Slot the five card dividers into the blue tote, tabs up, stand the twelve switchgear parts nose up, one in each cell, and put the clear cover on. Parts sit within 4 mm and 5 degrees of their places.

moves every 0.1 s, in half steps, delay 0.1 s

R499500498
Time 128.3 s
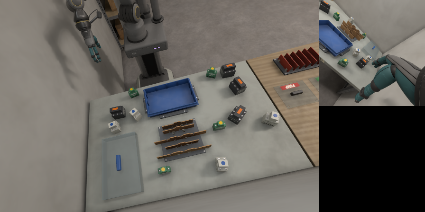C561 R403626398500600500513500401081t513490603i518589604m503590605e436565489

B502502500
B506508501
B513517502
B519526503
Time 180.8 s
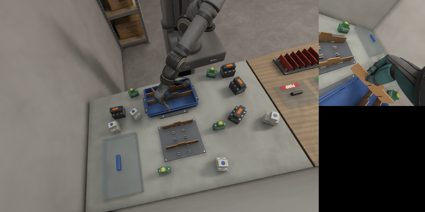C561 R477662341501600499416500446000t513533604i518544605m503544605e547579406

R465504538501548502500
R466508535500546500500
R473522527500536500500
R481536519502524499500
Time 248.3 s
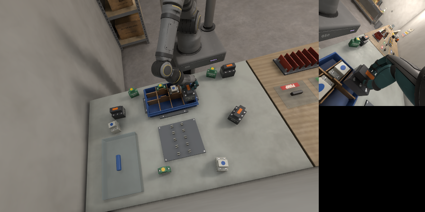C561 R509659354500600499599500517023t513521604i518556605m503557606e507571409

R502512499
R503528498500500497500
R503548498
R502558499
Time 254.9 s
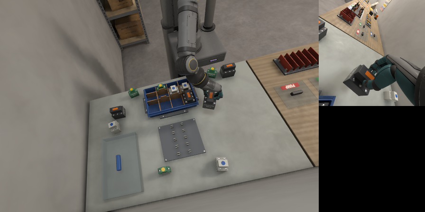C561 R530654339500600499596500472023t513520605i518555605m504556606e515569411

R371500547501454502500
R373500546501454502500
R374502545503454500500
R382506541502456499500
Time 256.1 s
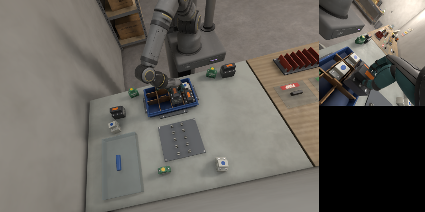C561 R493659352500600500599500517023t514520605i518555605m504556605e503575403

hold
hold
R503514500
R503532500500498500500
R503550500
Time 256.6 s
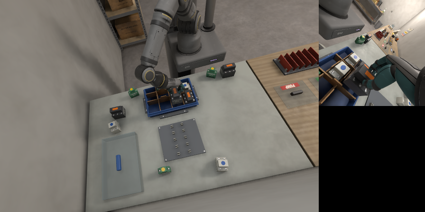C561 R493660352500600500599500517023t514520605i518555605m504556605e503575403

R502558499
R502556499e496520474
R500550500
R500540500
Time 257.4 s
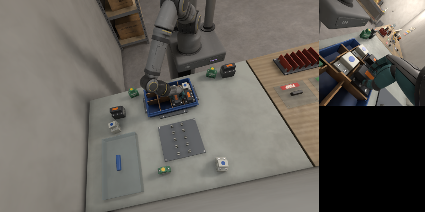C561 R493675352500600500598500518023t514520605i518555605m504556605e501580396

hold
R499500498t501510498i499494498m500497499
R499498498t500499500i500499500m500499500
Ri500501500m500501500
R500494500t500498500i500501500m500502500
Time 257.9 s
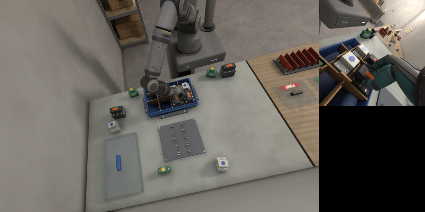C561 R493675352500600500598500518024t514520605i518556605m504557605e501580396

R500474500t500498500i500502500m500502500
R494456499500502500500t500498500i500502500m500503500
R473450497500514500500t500493500i500509500m500508500
R446460494500530500500t499495500i500508500
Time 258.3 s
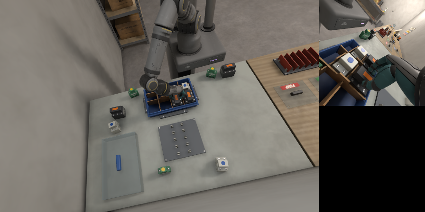C561 R493672352500600500598500518029t514517605i518558606m503559606e501579397

R425476493500542500500
R415488492500546500500
R413496492500548500500i499500500
R413500492500548500500
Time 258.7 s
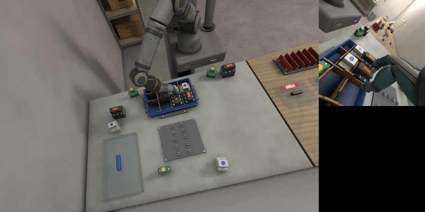C561 R483667351500600500600500498041t513512605i518566606m503566606e498579399

R413500492500548500500
R411500493500548500500
R411500493500548500500
R413500492500548500500
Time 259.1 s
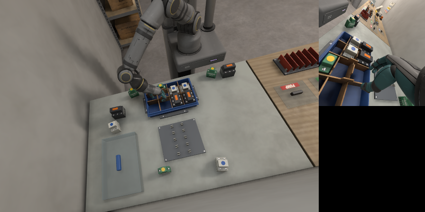C561 R468667349500600500595500470041t513512605i517566606m503566606e492581399

R413498492498548501500
R413498492498548501500
R413498492498548501500
R413500492500548500500
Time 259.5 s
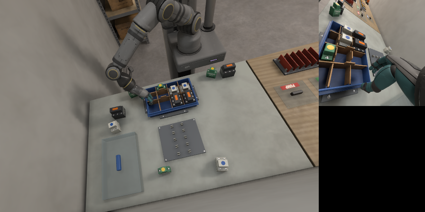C561 R453667348500600500583500445041t513512605i517566606m503566606e487585399

R413500492500548500500
R413500492500548500500e474526494
R414500494501548502500
R413500492501548502500
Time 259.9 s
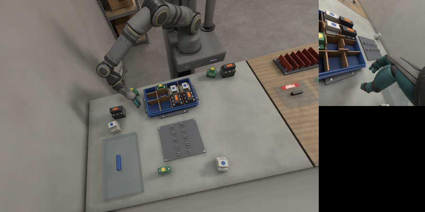C561 R438667347501600500565499424041t513512605i517566606m503566606e481589399

R413500492501548502500
R413498492498548501500
R414500494498548501500
R418504493498546501500
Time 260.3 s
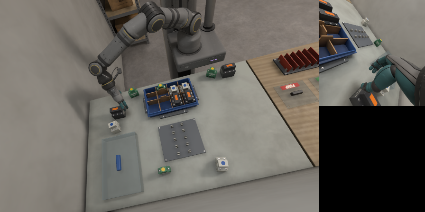C561 R423667345500600501541500409041t513512605i517566606m503566606e477594399

R431514493500540500500
R446522494500530500500
R470520497500518500500
R486512498
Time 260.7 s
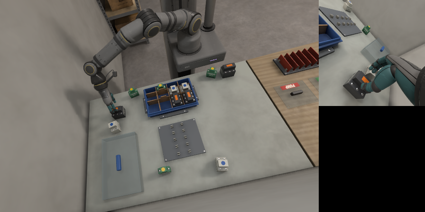C561 R411669344501600500518500402041t513512605i517566606m503566606e472600399

hold
hold
hold
R500512497t500503500i500496500m500497500
R500526497500500503500t500505500i500494500m500495500
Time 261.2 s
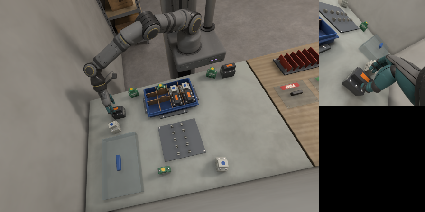C561 R409670344501600500515500401041t513512605i517566606m503566606e471601399

R500536497t500505500i500494500m500495500
R502536499t500505500i500494500m500494500
R502524499t500505500i500494500m500494500
Rt500505500i500494500m500494500
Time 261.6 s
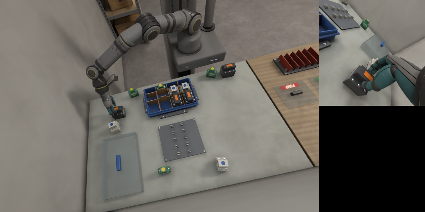C561 R409675344500600500515500401031t513517605i517559606m503561606e471603398

Rt500505500i500499500m500494500
Rt500504499i500496499m500498499
Rt501511497i500491497m500497498
Rt501518494i500487495m500495497
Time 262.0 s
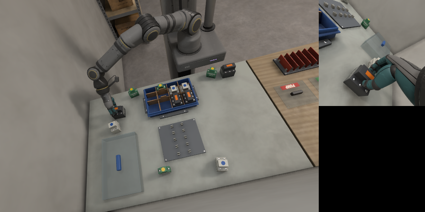C561 R409677344499600500515500401025t513519605i517557606m503557606e470604398

R500500500t501520494i500486496m500494498
R500496500m500493498
R500482500
R500460500
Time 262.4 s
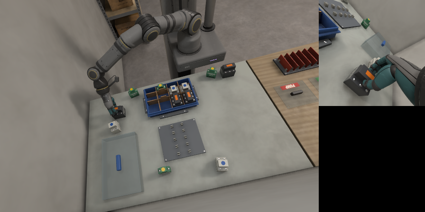C561 R409677344500600500515500401023t513520604i518555605m503556605e470604398

R502426499
R504400499500504500500
R516390498500514500500
R529398499500524500500
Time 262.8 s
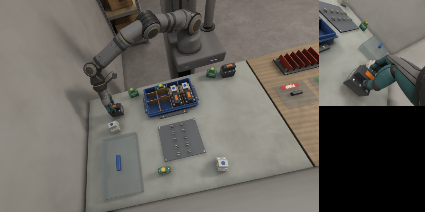C561 R409667344499600500514500401023t513520604i518555606m503556605e472600399

R544430500500534500500e571422503
R552462500500542500500
R556486502500546500500
R556494502500548500500
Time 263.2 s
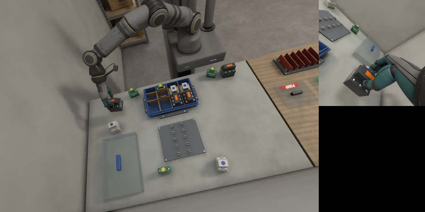C561 R415654344499600500497500400023t513520604i518555606m503556605e482587400

R557498503502548499500
R558498502502548499500t503520494
R558498502500546500500
R557498500500546500500
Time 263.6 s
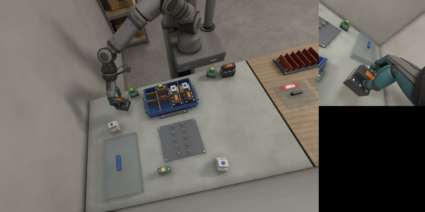C561 R424654344500600500469500405023t513520604i518555606m503556605e494578402

R557498500500546500500
R556498502502548499500
R557498500500548500500
R557498500500548500500
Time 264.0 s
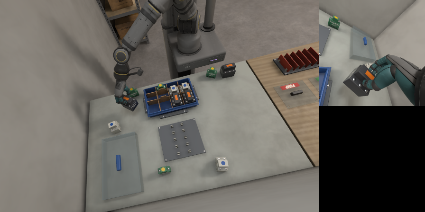C561 R434654345500600500445500417023t513520604i518555606m503556605e505573406

R557498500500548500500
R554498500500548500500
R556498499500548500500
R556496499500548500500
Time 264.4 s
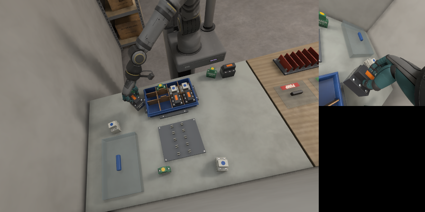C561 R443655345500600500424500435023t513520604i518555606m503556605e517571405

R556494499500548500500
R556494499500548500500e611556462
R556496499500548500500
R554502500500546500500
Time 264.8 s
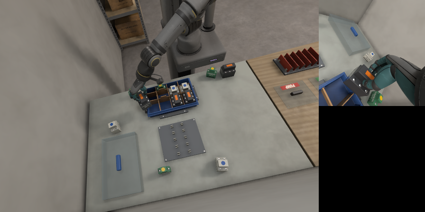C561 R453654345500600500409500459023t513520604i518555606m503556605e535577400

R544518500500536500500
R530530500500524500500
R514528499500514500500
hold
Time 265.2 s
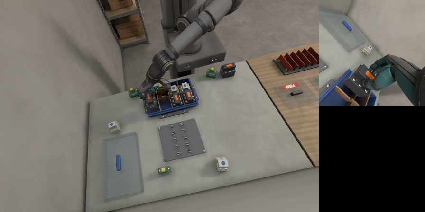C561 R461657345500600500402500480023t513520604i518555606m503556605e548587396

R500504500
hold
hold
hold
hold
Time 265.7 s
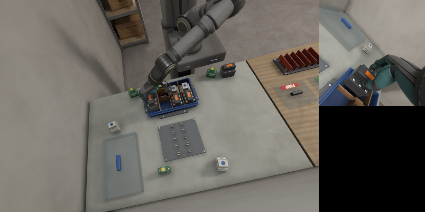C561 R461659345500600500401500483023t513520604i518555606m503556605e549589395

hold
R497514500501498502500
R496530501501498504500
R494550502i498486495
R497560502
R498560501
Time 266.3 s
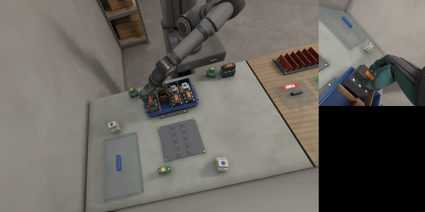C561 R461663345498600500402499482023t513520604i518555606m503556605e548590393

R500552500
R498542501
R498532501
R498520501
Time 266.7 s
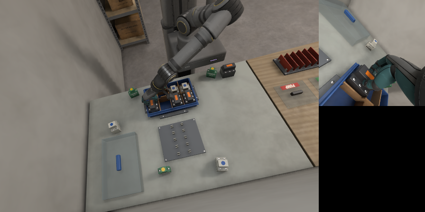C561 R461673345498600500402498482023t514520604i516555605m503555605e547593390

hold
Rt501520495m501494498
hold
hold
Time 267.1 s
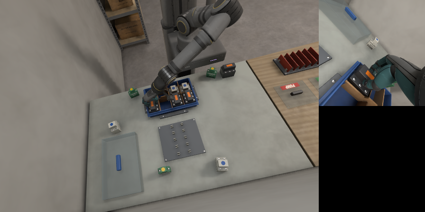C561 R460676346498600500402498482023t514520604i516555605m503555605e546593389

R502500499t500510498i500493498m500497499
Rt500500499i500499500m499500500
R500498500t500499500i500501500m500501500
R500494500t500498500i500501500m500501500
